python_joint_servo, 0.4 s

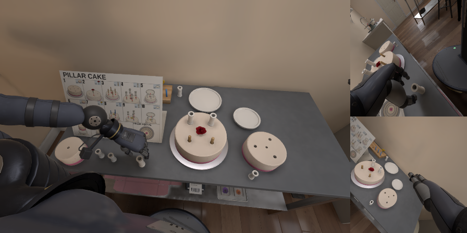R joints 125 76 -100 121 102 -69 13, 444 -263 414, 0 1 -100, 83 56 1, 29, tips 55 104 74, 27 143 97, 4 154 102, -18 145 98, -40 123 85. L joints 87 90 -128 131 94 -31 -53, 282 264 91, 0 0 -100, -23 97 0, 29, tips 15 -17 124, 15 -78 126, 6 -43 74, -10 -40 66, -22 -39 60. Torso joints 691. Base. Head 25 53. Camera 117 31 664, 55 26 -80, 42 -91 0
right.servo_j([2.186, 1.334, -1.744, 2.119, 1.785, -1.212, 0.233])
right.gripper.move(0.029)
right.move_thumb(0.055, 0.104, 0.074)
right.move_index(0.027, 0.143, 0.097)
right.move_middle(0.004, 0.154, 0.102)
right.move_ring(-0.018, 0.145, 0.098)
right.move_little(-0.040, 0.123, 0.085)
left.servo_j([1.521, 1.576, -2.237, 2.281, 1.640, -0.537, -0.920])
left.gripper.move(0.029)
left.move_thumb(0.015, -0.017, 0.124)
left.move_index(0.015, -0.078, 0.126)
left.move_middle(0.006, -0.043, 0.074)
left.move_ring(-0.010, -0.040, 0.066)
left.move_little(-0.022, -0.039, 0.060)
torso.move(0.691)
base.move(0.000, 0.000, 0.000)
head.move(0.437, 0.923)

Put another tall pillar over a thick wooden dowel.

right.servo_j([2.185, 1.332, -1.744, 2.117, 1.784, -1.212, 0.233])
right.gripper.move(0.030)
right.move_thumb(0.056, 0.104, 0.074)
right.move_index(0.026, 0.143, 0.097)
right.move_ring(-0.017, 0.145, 0.098)
left.servo_j([1.474, 1.521, -2.263, 2.234, 1.636, -0.460, -0.938])
left.gripper.move(0.021)
left.move_thumb(0.015, -0.022, 0.124)
left.move_index(0.015, -0.072, 0.126)
